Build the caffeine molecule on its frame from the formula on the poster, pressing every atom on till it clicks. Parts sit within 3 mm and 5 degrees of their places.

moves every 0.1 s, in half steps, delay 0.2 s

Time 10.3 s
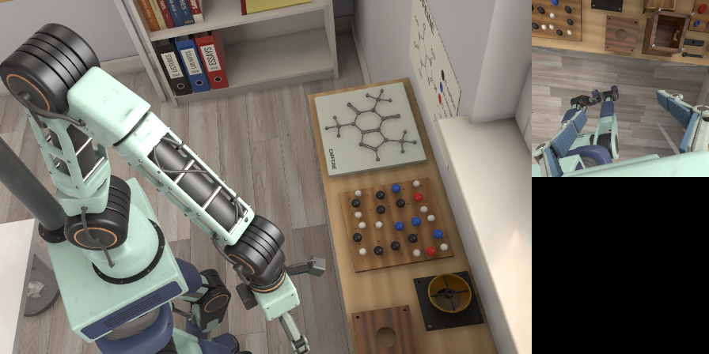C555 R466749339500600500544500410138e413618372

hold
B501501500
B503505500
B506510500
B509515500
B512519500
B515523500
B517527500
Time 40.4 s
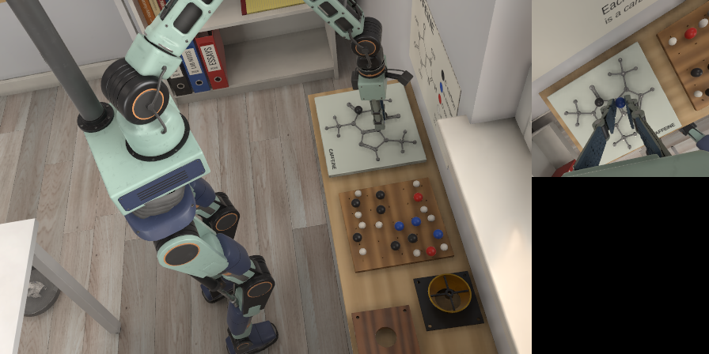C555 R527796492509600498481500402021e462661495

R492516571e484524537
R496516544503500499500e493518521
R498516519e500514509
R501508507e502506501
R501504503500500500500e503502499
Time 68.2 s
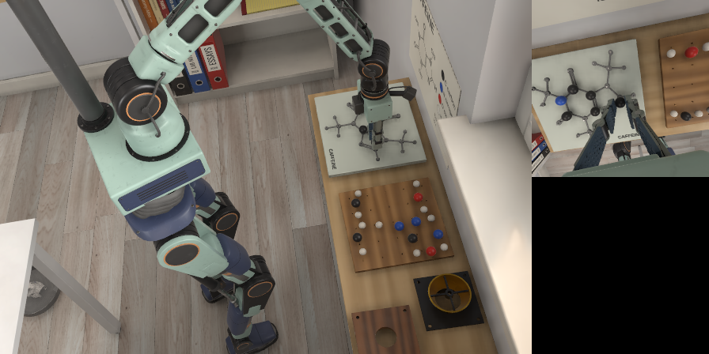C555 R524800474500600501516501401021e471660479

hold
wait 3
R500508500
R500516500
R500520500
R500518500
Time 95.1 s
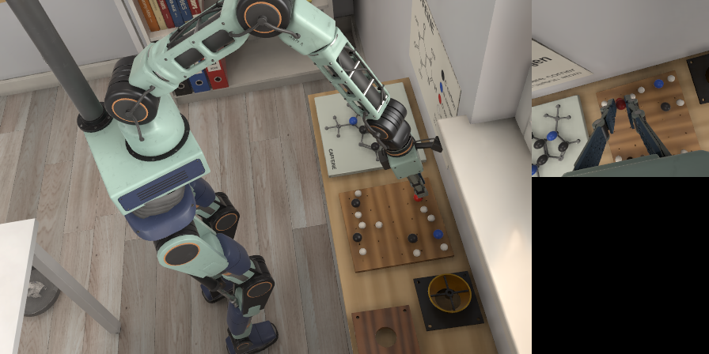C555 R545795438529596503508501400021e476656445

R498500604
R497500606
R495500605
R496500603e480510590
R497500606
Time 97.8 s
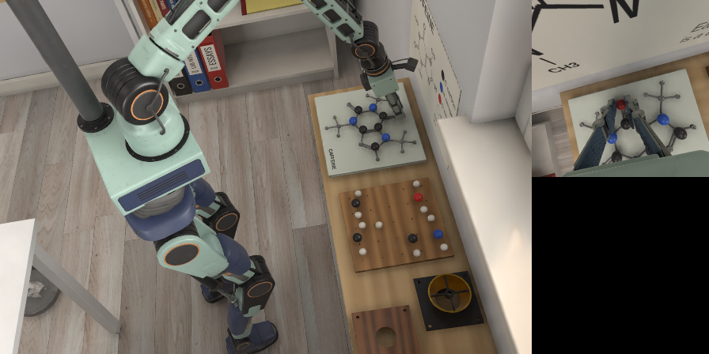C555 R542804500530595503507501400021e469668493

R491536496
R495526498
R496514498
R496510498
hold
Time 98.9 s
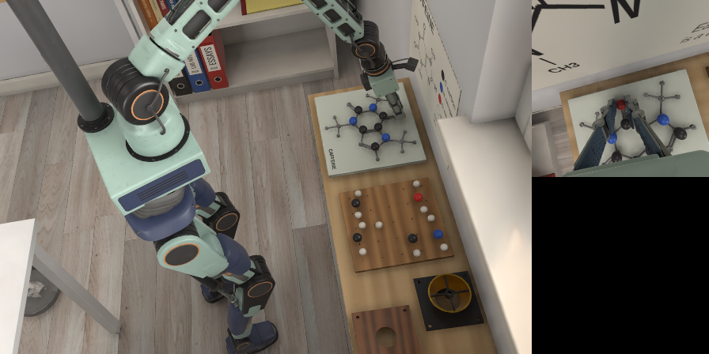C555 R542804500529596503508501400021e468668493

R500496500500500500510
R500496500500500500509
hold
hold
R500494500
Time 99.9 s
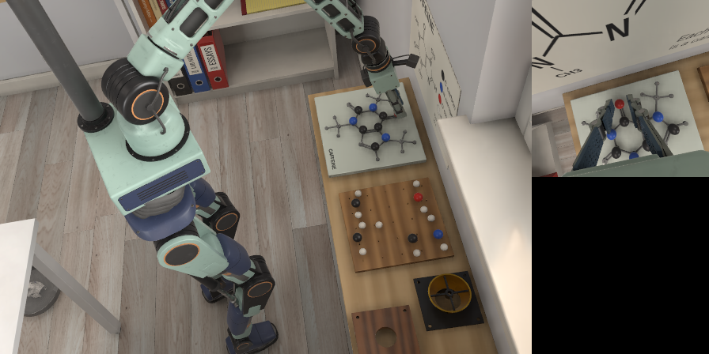C555 R542798496529596502503501400030e466663492

R506492389497538497500
R505498384498540495500
R503500385498540495500e514504484
R505500386497538497500e515508485
R504500388497538497500e519514482
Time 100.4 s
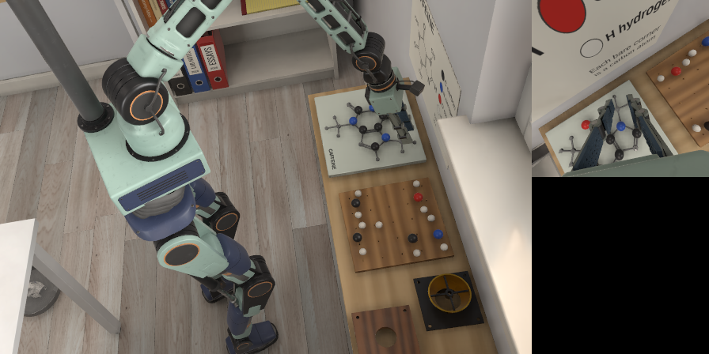C555 R543795467531594490469500405030e468661486

R504502388498538495500e520516480
R503508394498536495500
R502518407499532497500
R502524435499522497500
R502524466498512499500
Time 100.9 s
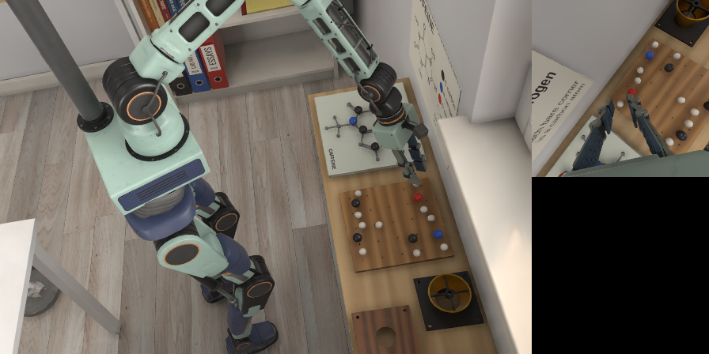C555 R545797439529593479439501421030e474665480

R499518488
R501508498
R500502500
hold
hold
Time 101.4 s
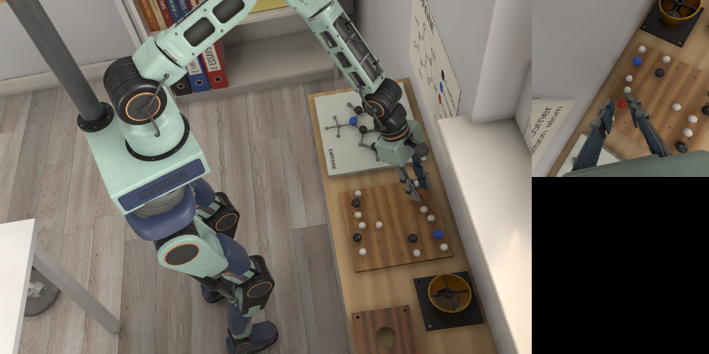C555 R545801434528593477435501424030e477669479

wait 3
R499514502
R499526502
R500528500
R500520500
R500514500
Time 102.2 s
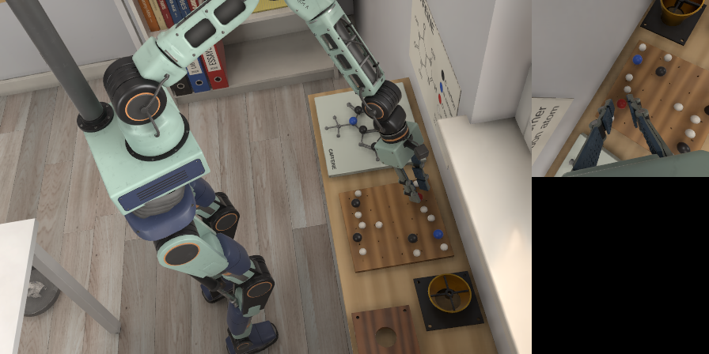C555 R545805434528593477435500424030e478672478

R500508500
R500504500
hold
hold
R500500500500500500470
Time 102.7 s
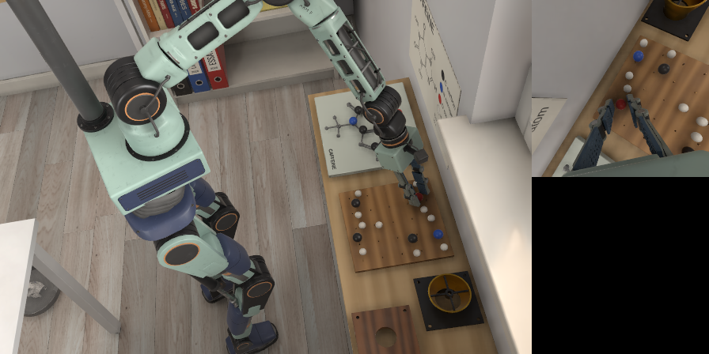C555 R545808434528593477435501424030e479673478

hold
hold
hold
hold
hold
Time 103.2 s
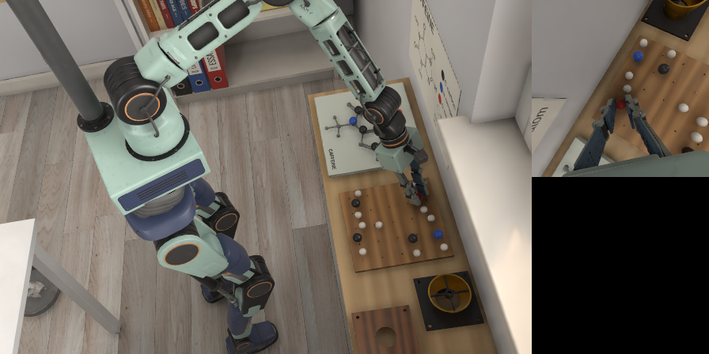C555 R545808434528593477435501424022e479673478

hold
hold
R499486502
R500472504
R493456516
R484450537
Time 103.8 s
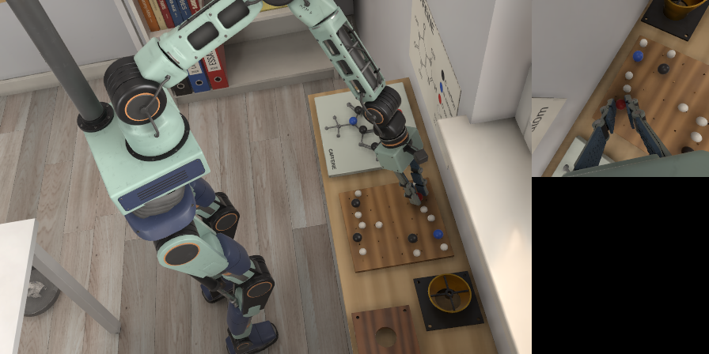C555 R545806435528593477435501424021e478671478

R472458568
R461476592
R457492601
R456498603
R456500603
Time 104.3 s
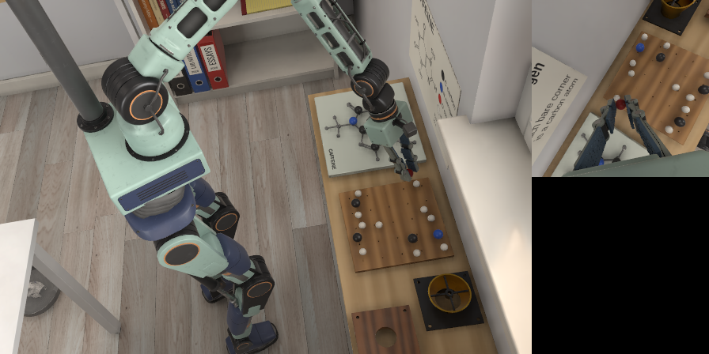C555 R538796451528593477435501424021e465664494

R458500604
R456502605e426520579
R456502605
R456500605
R456500603
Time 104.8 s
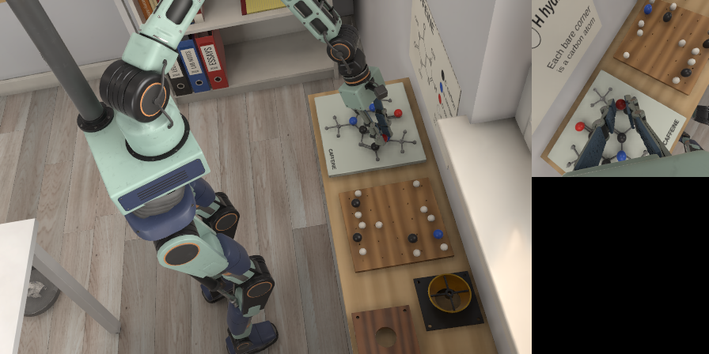C555 R525796479528593476435500424021e446668515

R456502605
R457504601
R461510592
R469516574
R481520548
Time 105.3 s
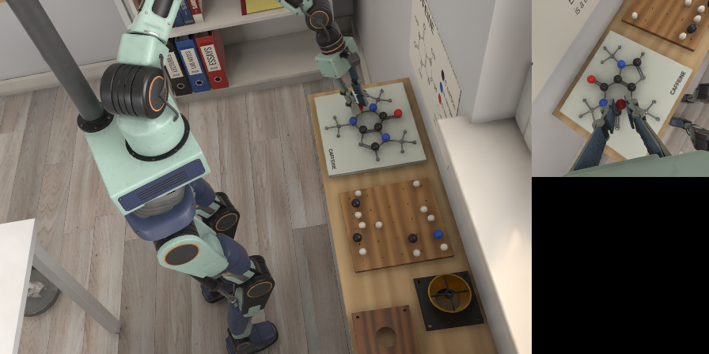C555 R513796506528593476435500424021e426675528

R490518522e489522510
R497512507e496512505
Re500500500
hold
hold
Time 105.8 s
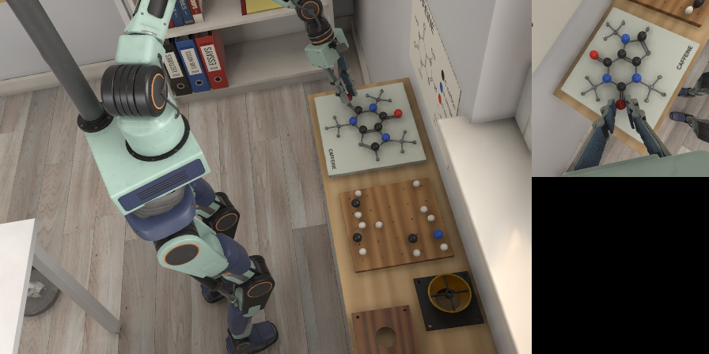C555 R509800515527593476435500424021e423680531

hold
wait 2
R500508500
R501516503
R501518503
R500518500
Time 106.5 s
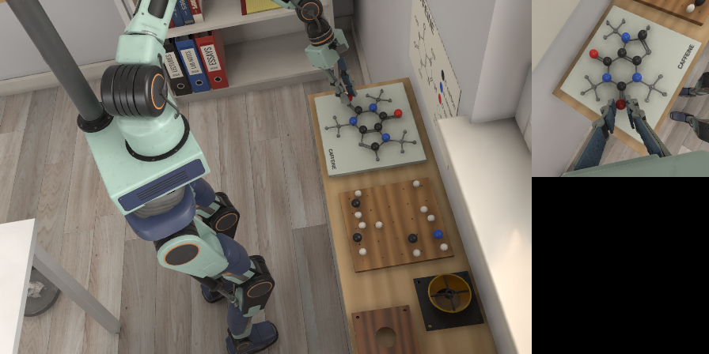C555 R509802515527593476435500424021e423681531

R499520497
R497524497
R495526498
R494532495
R494534495
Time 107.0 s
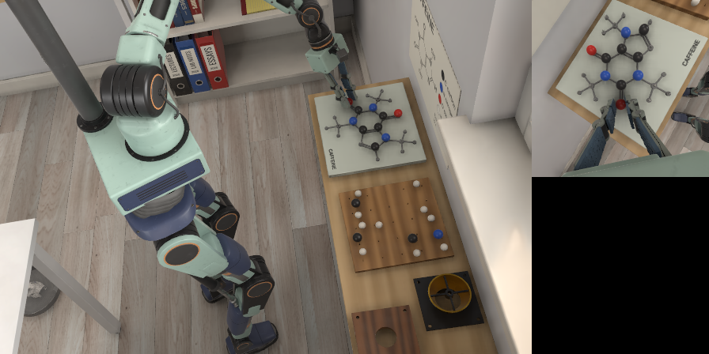C555 R509805515528593476435500424021e424683532

R495532496
R496520498
R498500499
R498498499
hold
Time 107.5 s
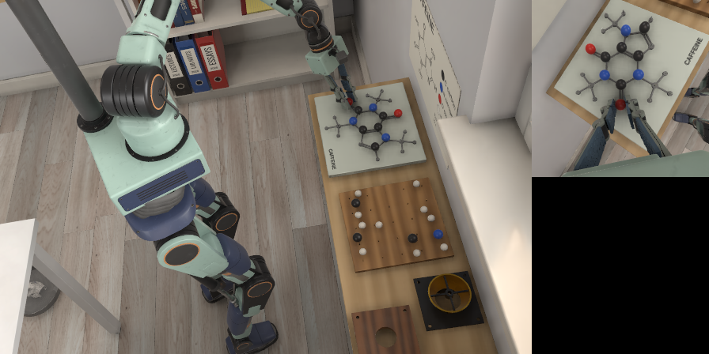C555 R509807515528593476435500424021e424683532

hold
R500496500
hold
hold
hold
hold
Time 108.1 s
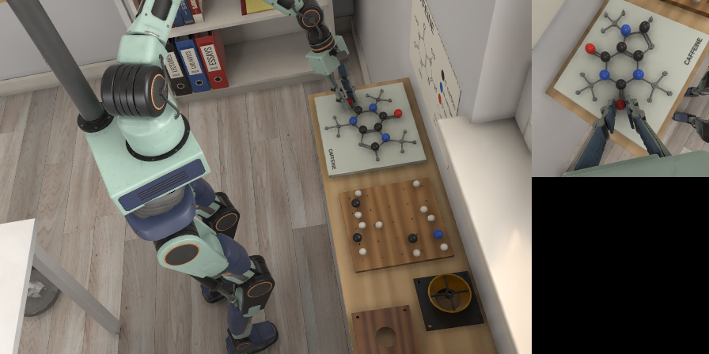C555 R509807515528593476435500424021e425683531

R500496500500500500510
R500496500500500500509
R500496500
hold
R500494500
R500482500
R502468490
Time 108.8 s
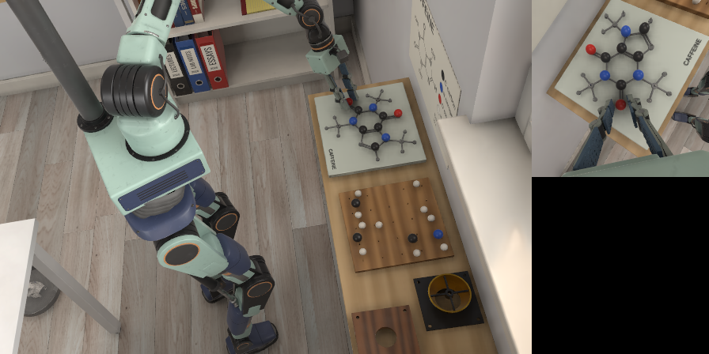C555 R509806515528593476435500424030e424683531

R508458468
R514462438501500503500
R522478411503498503500
R526492393503498503500e572454451
R525496389503498503500e579458441
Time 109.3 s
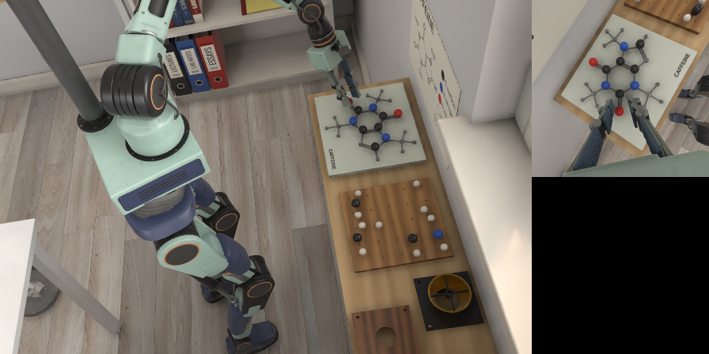C555 R511797506527593477435500424030e430671525

R524500392502498505500e583460432
R525500389502498505500e585464422
R526500391503498503500e581468416
R525500391503498503500e576472407
R524500392505498504500e571478405
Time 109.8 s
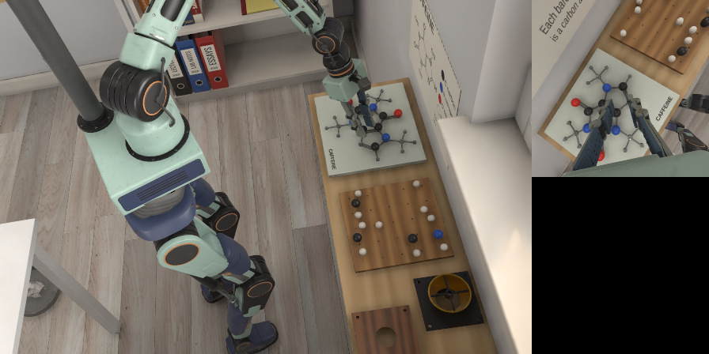C555 R519797477524595480437500422030e453661506

R525500391505498504500e564484401
R526500391503498503500e556490403
R526500393502498505500e549496404
R525500391503498503500e542500405
R525500389503498503500e536506409
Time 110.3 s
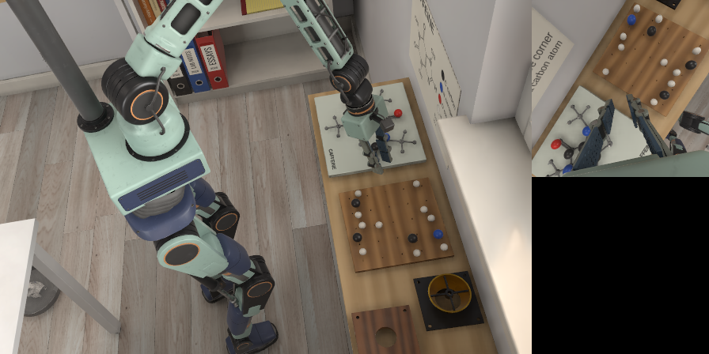C555 R526797448521596484438501421030e469657480

R525500391503496503500e532510413
R526502393503496503500
R524508401503498503500
R521514413
R515518437502498501500
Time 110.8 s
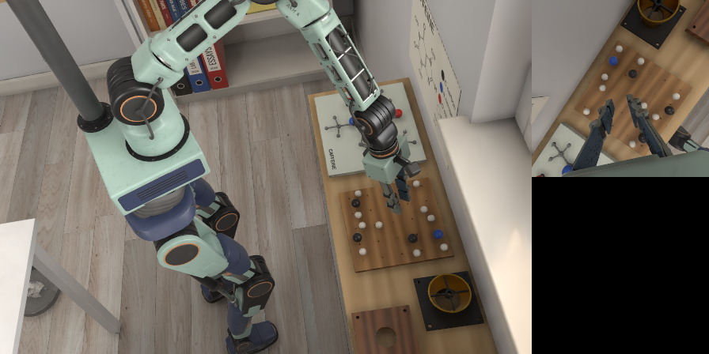C555 R534797418518598488441501419030e478661457

R507518466
R504514486
hold
R500502500
hold
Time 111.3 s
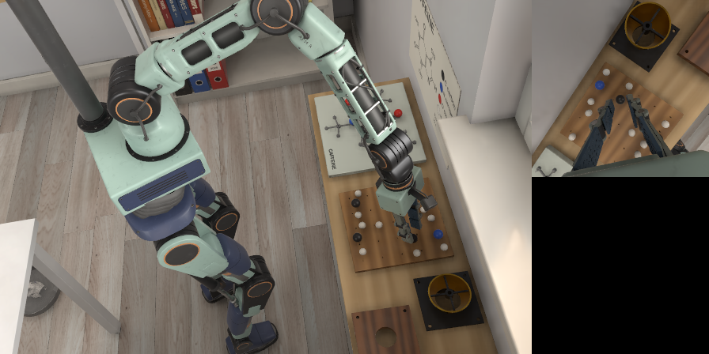C555 R537801407517598489442501419030e481665449

hold
hold
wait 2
R502512501
R502524501
R502526501
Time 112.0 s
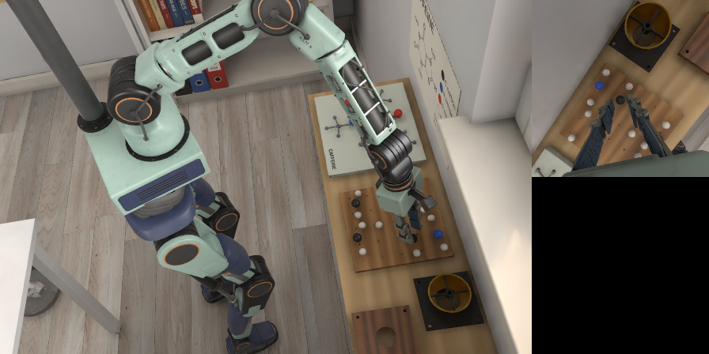C555 R537802407517598489442501419030e481666449

R502518501
R500512500
R500508500
R500504500
R500502500
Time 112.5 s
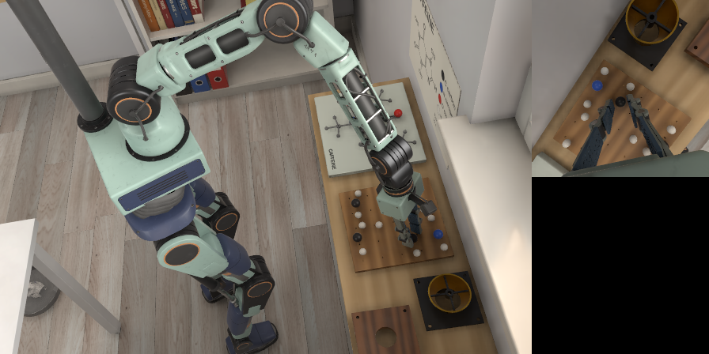C555 R537807407517598489442501419030e483669448

R500502500500500500470
hold
hold
hold
hold
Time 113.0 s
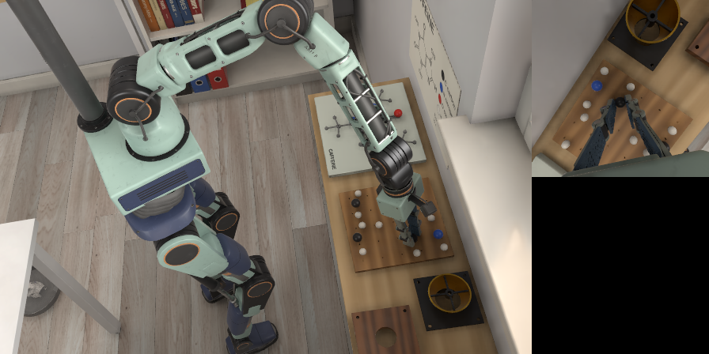C555 R537807407517598489442501419021e483669447

hold
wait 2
R500488500
R497472501
R488454512
R479446528
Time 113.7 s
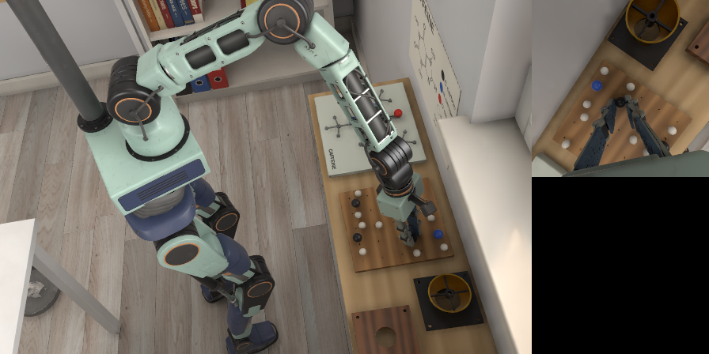C555 R537805407517598489442501419021e482667448

R487452560
R500466590
R509482607
R512494610499502502500
R513500609e484516589
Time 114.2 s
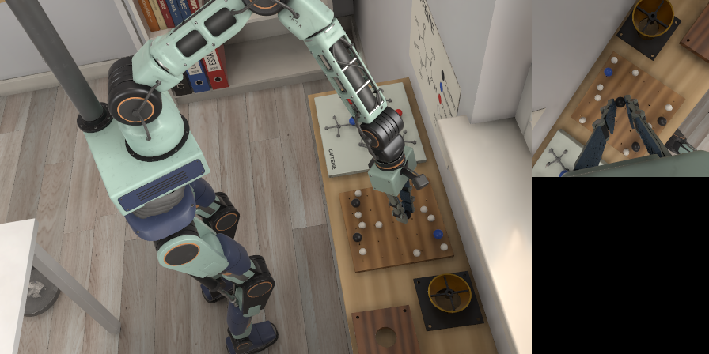C555 R534794422517598489442501419021e475658463

R516502612e482518586
R514504611e480520579
R515506609e479522572
R515508609e478526569
R514510607e478530565
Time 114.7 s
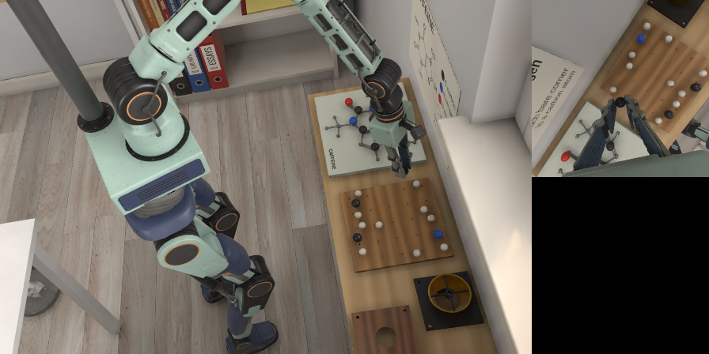C555 R538794452516598488441500419021e470663485

R511516594e483532554
R510520581e488532543
R506520551e496526524
R502518525e500516509
R500510509503498499500e502506501
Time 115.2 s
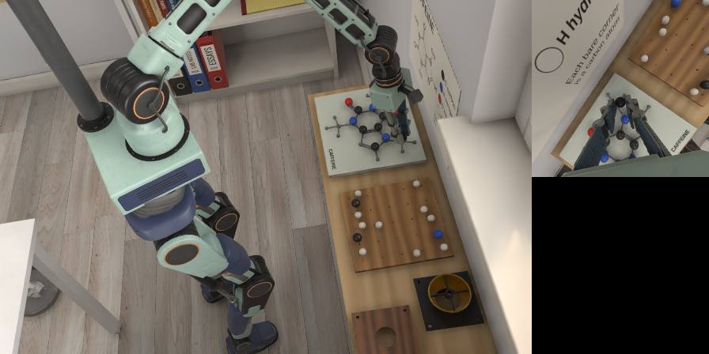C555 R540798477516598488441500419021e466671499

Re503502499
hold
R501500498
hold
R500500500
